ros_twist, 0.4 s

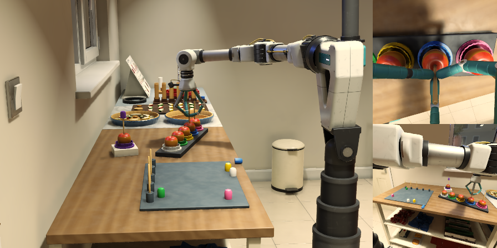R 486 -672 884, -4 0 -100, -77 -64 3, 5, tips 0 -8 168, 8 5 167, -8 4 168. Base. Camera 571 1597 1379, -3 -98 -22, -100 3 -1

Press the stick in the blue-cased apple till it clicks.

twist: {linear: {x: 0.000, y: 0.000, z: 0.000}, angular: {x: 0.00, y: 0.00, z: 0.00}}
gripper: {position: 0.015}
thumb: {thumb_x: 0.000, thumb_y: -0.014, thumb_z: 0.001}
index: {index_x: 0.011, index_y: 0.004, index_z: 0.001}
middle: {middle_x: -0.011, middle_y: 0.007, middle_z: 0.001}
cmd_vel: {linear: {x: 0.000, y: 0.000}, angular: {z: 0.000}}
